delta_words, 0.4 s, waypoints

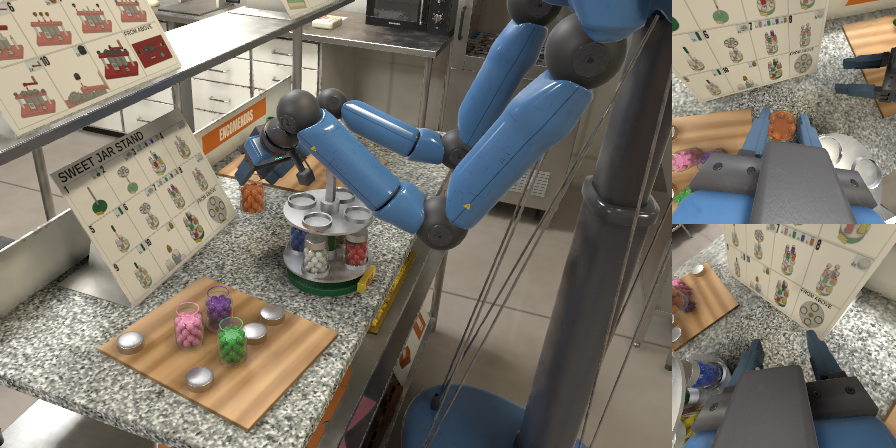R -139 619 1315, -67 64 -37, -48 0 88, 62. L -145 530 1115, -43 77 48, 74 0 67, 39. Base. Camera 1623, 2 50 87, 100 -4 0

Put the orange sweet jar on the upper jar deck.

R right 0 L right 66 up 38 away 47 ccw 2 close 10 B500500500
